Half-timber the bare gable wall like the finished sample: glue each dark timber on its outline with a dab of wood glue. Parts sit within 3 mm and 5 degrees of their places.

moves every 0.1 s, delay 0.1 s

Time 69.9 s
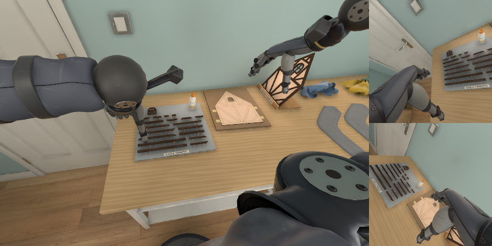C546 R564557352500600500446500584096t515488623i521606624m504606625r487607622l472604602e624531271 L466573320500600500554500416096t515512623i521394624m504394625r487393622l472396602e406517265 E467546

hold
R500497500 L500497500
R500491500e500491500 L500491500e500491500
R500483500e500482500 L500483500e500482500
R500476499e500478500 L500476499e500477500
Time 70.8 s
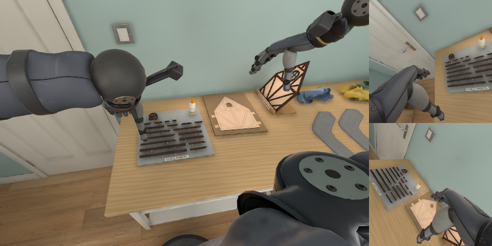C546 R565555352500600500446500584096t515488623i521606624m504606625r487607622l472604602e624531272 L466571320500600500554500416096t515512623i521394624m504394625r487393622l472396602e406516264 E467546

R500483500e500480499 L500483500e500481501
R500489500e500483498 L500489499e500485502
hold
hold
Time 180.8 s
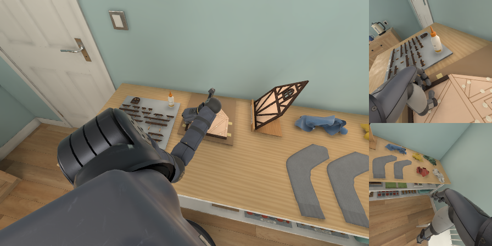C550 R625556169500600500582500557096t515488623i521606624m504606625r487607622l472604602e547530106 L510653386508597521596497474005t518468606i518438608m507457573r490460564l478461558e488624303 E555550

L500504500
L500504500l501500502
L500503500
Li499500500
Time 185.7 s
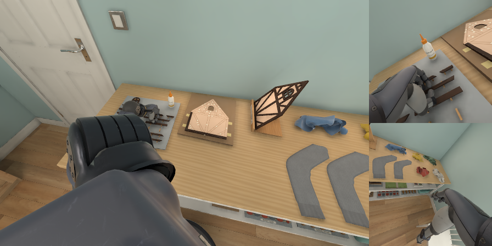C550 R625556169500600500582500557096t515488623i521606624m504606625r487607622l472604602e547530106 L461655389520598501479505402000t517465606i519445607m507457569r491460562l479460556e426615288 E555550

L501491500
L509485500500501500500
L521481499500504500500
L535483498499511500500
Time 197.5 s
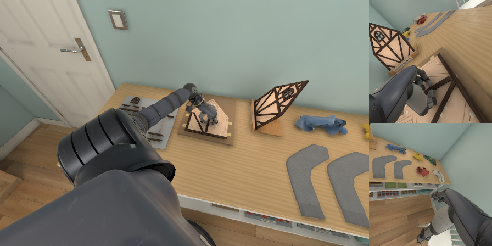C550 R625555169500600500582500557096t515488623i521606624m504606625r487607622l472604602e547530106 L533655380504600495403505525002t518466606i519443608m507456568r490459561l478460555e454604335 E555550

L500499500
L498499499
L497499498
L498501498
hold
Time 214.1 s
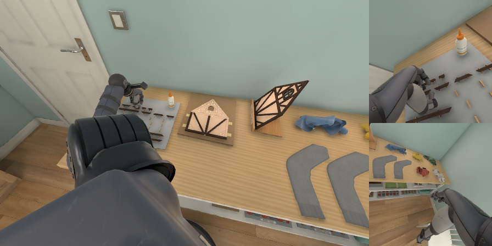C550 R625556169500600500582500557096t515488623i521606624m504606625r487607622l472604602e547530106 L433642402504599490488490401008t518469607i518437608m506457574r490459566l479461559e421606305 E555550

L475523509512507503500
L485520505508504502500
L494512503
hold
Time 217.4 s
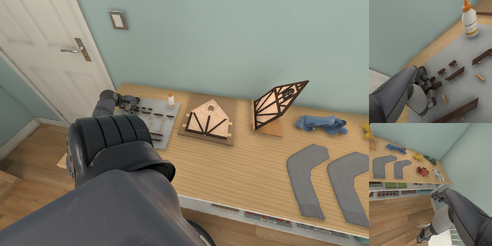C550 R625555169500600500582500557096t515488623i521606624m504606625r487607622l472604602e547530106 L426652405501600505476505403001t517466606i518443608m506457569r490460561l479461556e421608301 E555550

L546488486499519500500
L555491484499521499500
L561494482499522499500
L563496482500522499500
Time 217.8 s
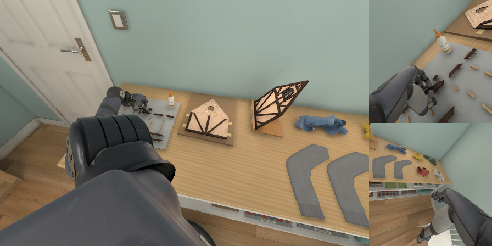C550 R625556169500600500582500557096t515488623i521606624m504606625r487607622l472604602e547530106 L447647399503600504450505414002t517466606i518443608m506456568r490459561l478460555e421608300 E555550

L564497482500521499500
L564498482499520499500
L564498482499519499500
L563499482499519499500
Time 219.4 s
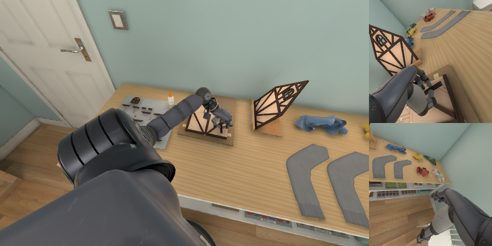C550 R625556169500600500582500557096t515488623i521606624m504606625r487607622l472604602e547530106 L552650367504600496402504518002t517466606i518443608m506456568r490459561l478460555e467611329 E555550

L511506496500507499500
hold
L500500500500500500500
hold
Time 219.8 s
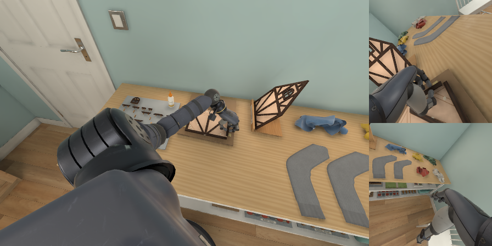C550 R625555169500600500582500557096t515488623i521606624m504606625r487607622l472604602e547530106 L557652366504600496404505527002t517466606i518443608m506456568r490459561l478460555e471611330 E555550

hold
L500501501499500500500
L500503501498500501500
L500504501
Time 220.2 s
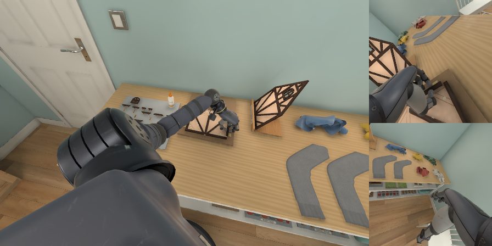C550 R625555169500600500582500557096t515488623i521606624m504606625r487607622l472604602e547530106 L557653366503600494404504527002t517466606i518443608m506456568r490459561l478460555e471611330 E555550

L500504500499500500500
L500504500
L500503500
hold
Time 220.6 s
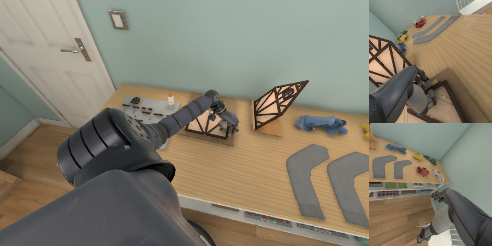C550 R625556169500600500582500557096t515488623i521606624m504606625r487607622l472604602e547530106 L557655366503600493404505527002t517466606i518443608m506456568r490459561l478460555e472611330 E555550

L500499499
L498498499
L496499499t501498499i501504498
L496501500
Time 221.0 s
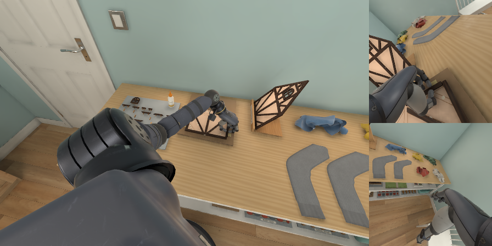C550 R625556169500600500582500557096t515488623i521606624m504606625r487607622l472604602e547530106 L556654366503600493404505527002t517466606i518443608m506456568r490459561l478460555e471611330 E555550

L498502500
hold
hold
L500501500
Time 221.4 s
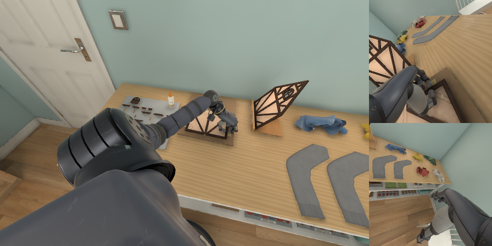C550 R625556169500600500582500557096t515488623i521606624m504606625r487607622l472604602e547530106 L556655366503600493404505527002t518466606i519443608m506456568r490459561l478460555e471611330 E555550

hold
Lt500499500i500503499
Li500501500
Lt500501500i500499500
Lt500503500i500498500
Li500497500
Li500497500
L500499500
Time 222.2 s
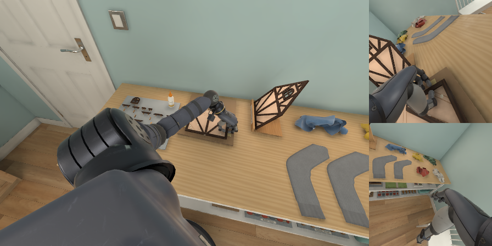C550 R625555169500600500582500557096t515488623i521606624m504606625r487607622l472604602e547530106 L555655366503600493404505527005t518468606i519441608m506456568r490459561l478460555e471611329 E555550

L499496500
L497493501501500502500i499498500m500500501r500500501
L491495503502500505500t500499500m500500503r500500502l500500502
L488498504502500507500m500501504
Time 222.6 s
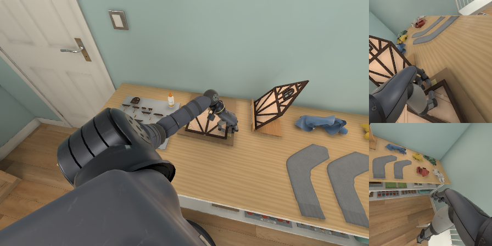C550 R625556169500600500582500557096t515488623i521606624m504606625r487607622l472604602e547530106 L554653366500600495404501527007t518469606i518438608m506456569r490459561l478460555e470610331 E555550

L491501502501501505500m500501504r500500502
L497502501m500500502r500500502l500500502
L499503501500500501500i500501499m500500502r500500502
L500504500r500500502
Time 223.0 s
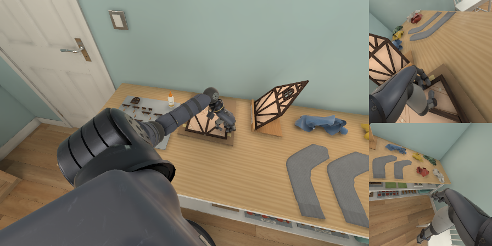C550 R625555169500600500582500557096t515488623i521606624m504606625r487607622l472604602e547530106 L551654367495600496404496527006t518468606i518438608m506457573r490459564l478460558e469610331 E555550

hold
Lr500501501
Li500500501r500501501l501501501
hold
L499501500
L496493501
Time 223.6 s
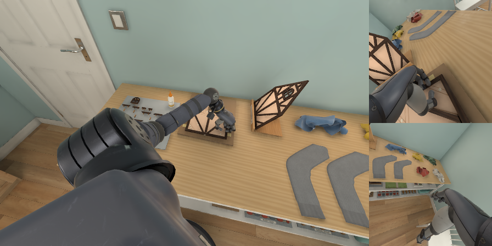C550 R625556169500600500582500557096t515488623i521606624m504606625r487607622l472604602e547530106 L551654367495600496404496527005t518468606i518439607m506457574r490460566l479461559e469610332 E555550

L490484503500498500500i500500501
L476478508500490499500
L462479512499481498500
L449482516498476497500
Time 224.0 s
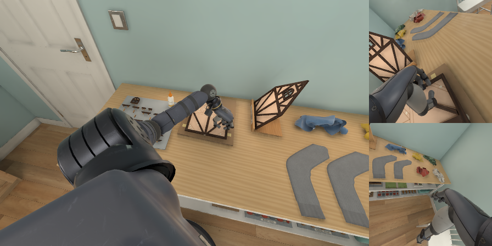C550 R625556169500600500582500557096t515488623i521606624m504606625r487607622l472604602e547530106 L544647369496600495402497517005t518468606i518438608m506457574r490460566l479461559e458609331 E555550

L440486519498474497500i500500499e449500480
L437491520499473498500e453501474
L437494520499473498500
L436497520499474498500
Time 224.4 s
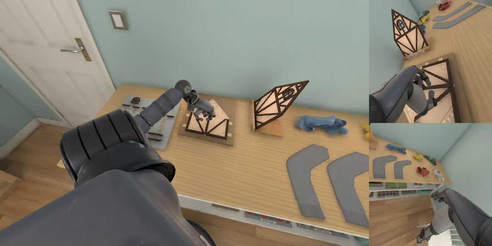C550 R625556169500600500582500557096t515488623i521606624m504606625r487607622l472604602e547530106 L519642377503600493402501478005t518468606i518438608m506457574r490460566l479461559e438609321 E555550

L435499520498475498500
L435501520498475498500
L436502521499475498500
L436505520499474498500
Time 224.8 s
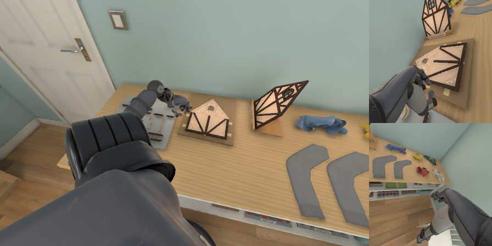C550 R625556169500600500582500557096t515488623i521606624m504606625r487607622l472604602e547530106 L491641386510599493418504443005t518468606i518438608m506457574r490460566l479461559e426609309 E555550

L436507520499474498500e493505478
L436510520499473498500
L438513519498473498500
L444516517498474498500
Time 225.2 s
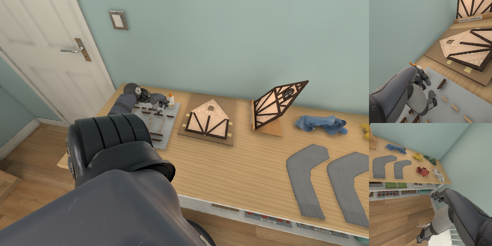C550 R625556169500600500582500557096t515488623i521606624m504606625r487607622l472604602e547530106 L463643395516599497447506416005t518468606i518438608m506457574r490460566l479461559e424610301 E555550

L453518514499477498500
L466519510499482499500
L479517506499487499500
L490510503500493500500
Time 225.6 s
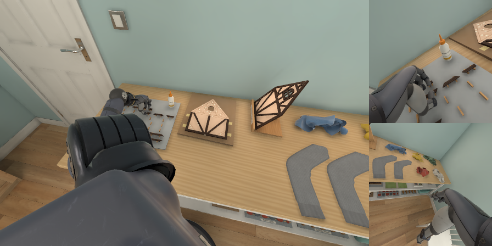C550 R625556169500600500582500557096t515488623i521606624m504606625r487607622l472604602e547530106 L445650401520598500475505403005t518468606i518438608m506457574r490460566l479461559e425612299 E555550

hold
hold
L501501500500500500500
hold
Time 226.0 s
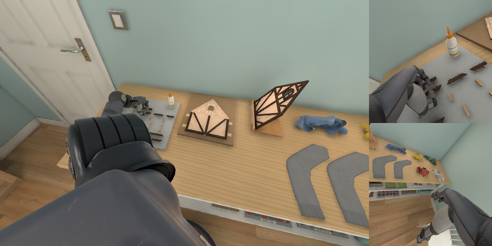C550 R625556169500600500582500557096t515488623i521606624m504606625r487607622l472604602e547530106 L444652402519598501479505402005t518468606i518438608m506457574r490460566l479461559e425612299 E555550

L501504500
L502507500
L501508500
L501506500
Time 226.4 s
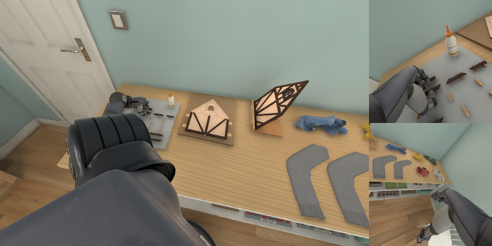C550 R625556169500600500582500557096t515488623i521606624m504606625r487607622l472604602e547530106 L444654402520598501479505402005t518468606i518438608m506457574r490460566l479461559e426613299 E555550

L500504500
hold
L500500500
hold
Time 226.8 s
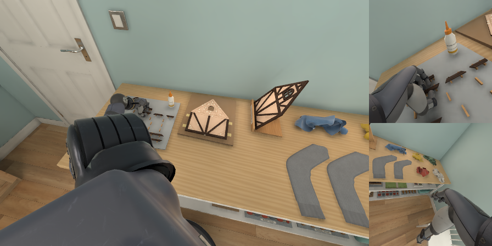C550 R625556169500600500582500557096t515488623i521606624m504606625r487607622l472604602e547530106 L444655402520598501479505402005t518468606i518438608m506457574r490460566l479461559e426613299 E555550

hold
Lt500496500i500504500
Lt500495500
Li501505500
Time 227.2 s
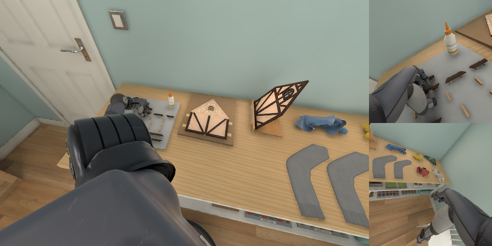C550 R625556169500600500582500557096t515488623i521606624m504606625r487607622l472604602e547530106 L444655402520598501479505402001t518465606i518441608m506457574r490460566l479461559e427613299 E555550

Li501505500
Li501505500
Lt500502499i500501499
Lt500501498m500499498r500500498l500500499
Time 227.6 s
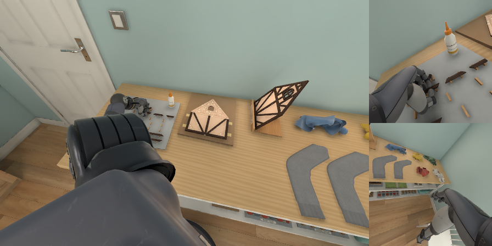C550 R625556169500600500582500557096t515488623i521606624m504606625r487607622l472604602e547530106 L444655402520598501479505402000t518464607i519444608m506457574r490460566l479461559e426613299 E555550

Lt500499499i500502499m500500497r500500497l500500497
Lt500498500m500500497
Lm500500497r500500497
Li500502499r500499498l501499498
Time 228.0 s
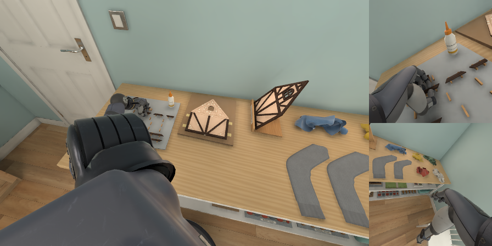C550 R625556169500600500582500557096t515488623i521606624m504606625r487607622l472604602e547530106 L444655402520598501479505402000t518465606i519445608m506457570r490460563l478461556e426613299 E555550

Lt500498499m500500498r500499498
L500499500
L502493500m500500499
L507487499499500499500
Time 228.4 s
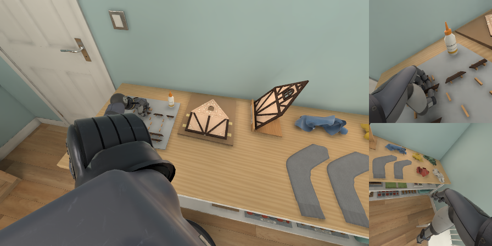C550 R625556169500600500582500557096t515488623i521606624m504606625r487607622l472604602e547530106 L445654401520598501479505402000t518465606i519445608m506457568r490459561l479460555e426613299 E555550

L519483495493499499500
L532482490486497499500
L545484486483495499500
L555487482482494501500
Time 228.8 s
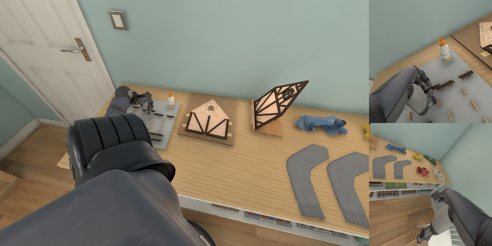C550 R625556169500600500582500557096t515488623i521606624m504606625r487607622l472604602e547530106 L458647397521597486483489402000t517465606i519445608m506456568r490459561l479460555e427612304 E555550

L560491479483493503500
L562492478485492504500
L563495477488491505500
L563496477492490506500
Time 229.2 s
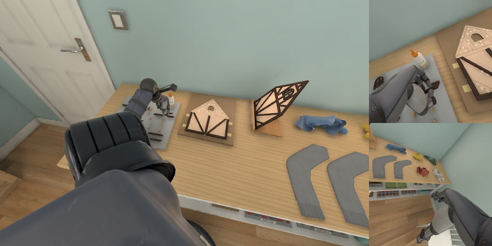C550 R625556169500600500582500557096t515488623i521606624m504606625r487607622l472604602e547530106 L484643387518593467496467406000t517465606i519445608m506456568r490459561l479460555e437614312 E555550

L563498477495489507500
L564499477498488508500
L564501477502487508500
L564502477506486507500
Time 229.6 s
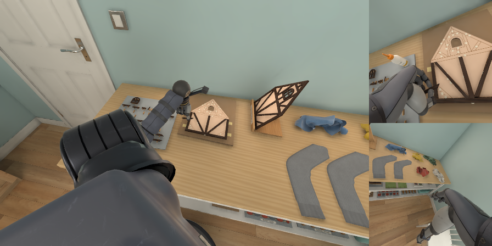C550 R625556169500600500582500557096t515488623i521606624m504606625r487607622l472604602e547530106 L511643376513594468517466408000t517465606i519445608m506456568r490459561l479460555e454618317 E555550

L564505477510484506500
L562507478515483505500
L556511480519483502500
L547514482521484499500
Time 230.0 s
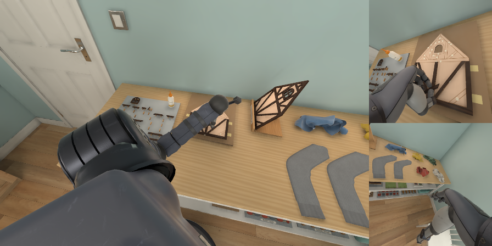C550 R625556169500600500582500557096t515488623i521606624m504606625r487607622l472604602e547530106 L538646368512599491542487410000t517465606i519445608m506456568r490459561l479460555e475622312 E555550

L533516487520486497500
L520515492516490496500
L508510496509495497500
L502504499
